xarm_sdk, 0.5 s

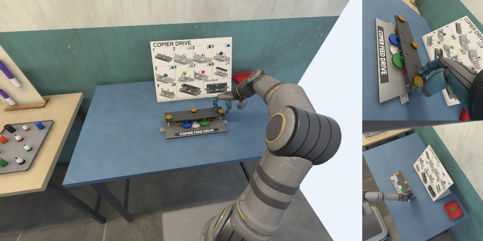R 516 -118 77, 0 -1 -100, 78 63 -1, 32, tips 13 17 104, 20 62 106, 5 62 105. Base. Head -9 47. Camera 18 145 573, 68 -11 -73, -16 -99 0
arm.set_servo_cartesian([515.6, -118.4, 76.6, -179.7, 0.4, 128.9])
arm.set_gripper_position(340)
arm.move_thumb(13.0, 17.0, 104.4)
arm.move_index(19.8, 62.0, 105.7)
arm.move_middle(4.9, 61.6, 104.9)
base.move(0.0, 0.0, 0.0)
head.move(-9.2, 46.6)

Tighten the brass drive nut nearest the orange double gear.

arm.set_servo_cartesian([516.0, -118.7, 74.9, -180.1, 0.1, 184.3])
arm.set_gripper_position(348)
arm.move_thumb(13.2, 17.3, 104.5)
arm.move_index(19.8, 62.8, 104.9)
arm.move_middle(4.9, 61.5, 104.9)
base.move(-0.1, 0.0, 0.0)
